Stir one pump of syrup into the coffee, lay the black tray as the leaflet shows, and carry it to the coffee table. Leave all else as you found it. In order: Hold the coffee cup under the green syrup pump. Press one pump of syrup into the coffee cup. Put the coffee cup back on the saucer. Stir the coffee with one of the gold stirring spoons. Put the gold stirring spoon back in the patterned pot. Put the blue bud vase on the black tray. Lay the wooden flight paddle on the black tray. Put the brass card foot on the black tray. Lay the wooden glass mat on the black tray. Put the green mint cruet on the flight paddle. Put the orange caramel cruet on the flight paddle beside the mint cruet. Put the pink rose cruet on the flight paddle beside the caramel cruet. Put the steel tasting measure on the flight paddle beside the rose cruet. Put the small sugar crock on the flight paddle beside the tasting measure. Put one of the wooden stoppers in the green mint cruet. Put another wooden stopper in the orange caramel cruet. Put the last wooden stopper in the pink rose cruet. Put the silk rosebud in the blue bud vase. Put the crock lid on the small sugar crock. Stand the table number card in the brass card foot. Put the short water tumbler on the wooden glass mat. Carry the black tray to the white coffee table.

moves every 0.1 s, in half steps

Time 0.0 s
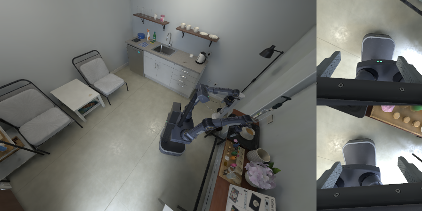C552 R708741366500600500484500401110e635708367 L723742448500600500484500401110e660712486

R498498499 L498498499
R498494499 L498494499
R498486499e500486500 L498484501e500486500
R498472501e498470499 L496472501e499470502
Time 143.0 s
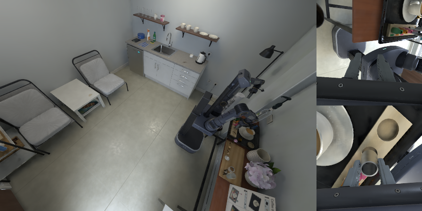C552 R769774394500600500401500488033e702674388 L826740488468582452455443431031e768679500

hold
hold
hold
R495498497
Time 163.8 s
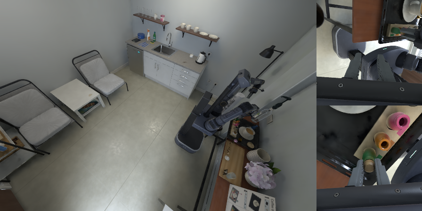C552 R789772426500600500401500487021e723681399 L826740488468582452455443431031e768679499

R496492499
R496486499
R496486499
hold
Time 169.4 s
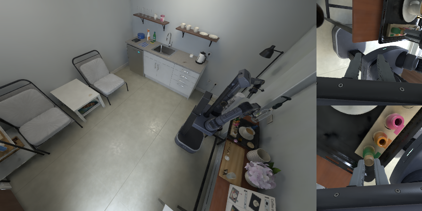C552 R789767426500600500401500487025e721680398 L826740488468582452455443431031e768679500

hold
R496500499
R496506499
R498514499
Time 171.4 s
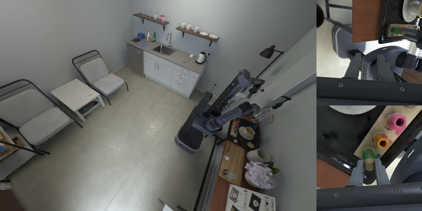C552 R789770426500600500401500487021e722680399 L826740488468582452455443431031e768679500

R498498499
hold
hold
R498502499
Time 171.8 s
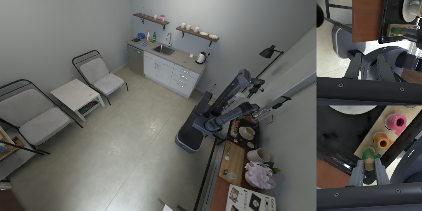C552 R789770426500600500401500487021e722680399 L826740488468582452455443431031e768679500

R498506499500500500510
R496506499500500500509
hold
hold
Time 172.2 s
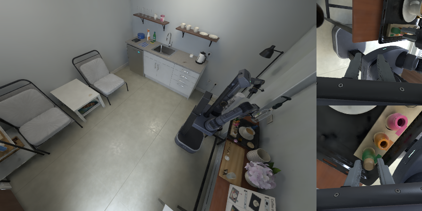C552 R789771426500600500401500487031e723681399 L826740488468582452455443431031e768679500

R496494499
R496476499
R493456496
R469452475
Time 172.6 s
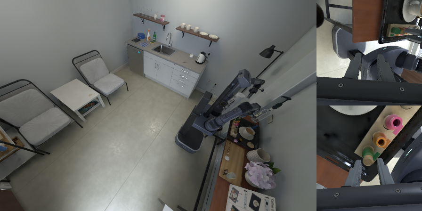C552 R788765425500600500401500487030e721680398 L826740488468582452455443431031e768679500

R441458450
R422464432
R418468427
R418472427
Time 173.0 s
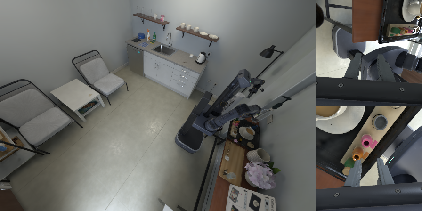C552 R772758411500600500401500487030e704675388 L826740488468582452455443431031e768679500

R418474427
R418478425
R417480421
R418486417
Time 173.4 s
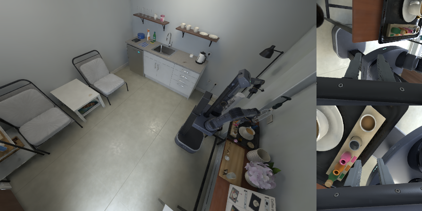C552 R755753395500600500401500487030e684675376 L826740488468582452455443431031e769679499

R423492416
R427498415
R429502414
R430506410
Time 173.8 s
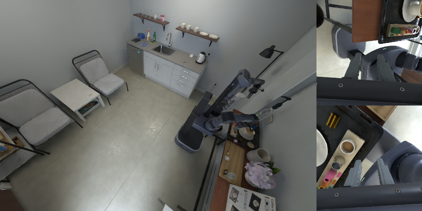C552 R740753376500600500401500487030e665680369 L826740488468582452455443431031e769679499

R432510410
R433512408498500499500
R433514408e437532496
R435512409e447528499
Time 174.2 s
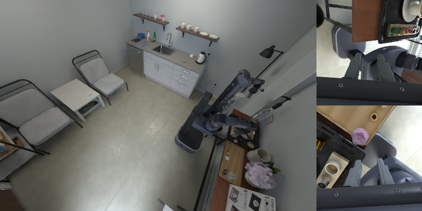C552 R726756357501600500401501487030e650687368 L826740488468582452455443431031e768680499

R437516407e457522505
R445530407e479508509
R464546414e510492509
R491568423e550470505
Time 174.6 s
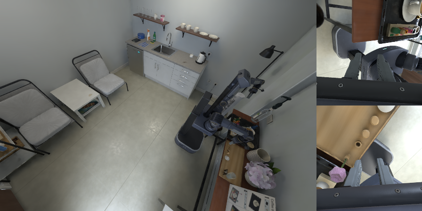C552 R716764338501600501401501487030e646689369 L825740488469582452455443431031e768679500

R512578437
R518568455
R514550469
R507528481
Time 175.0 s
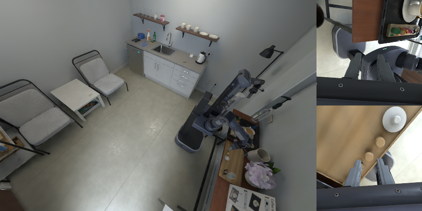C552 R720777330500600501401500487030e664680370 L826740487468582452455443431031e768679500

hold
hold
hold
hold
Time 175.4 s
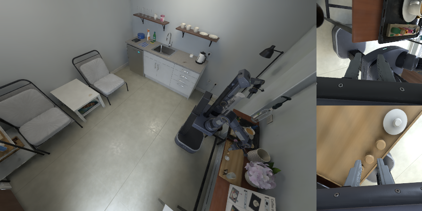C552 R720778329500600500401500487030e667679371 L826740487468582452455443431031e768679500

hold
hold
R499500502
hold
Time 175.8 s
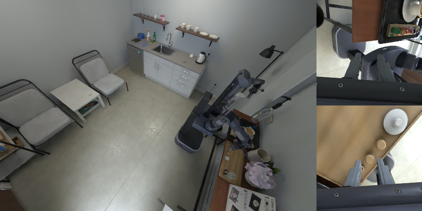C552 R720778329500600500401500487030e667679371 L826740487468582452455443431031e768679500

hold
hold
R498514499
R498528499
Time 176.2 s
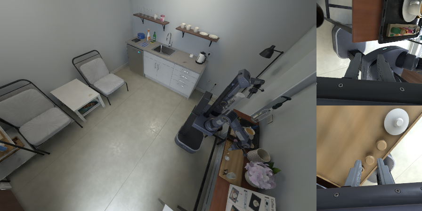C552 R720780329500600500401500487030e668679371 L826740488468582452455443431031e768679500

R498534499
R498530499
R498518501500500500500
hold
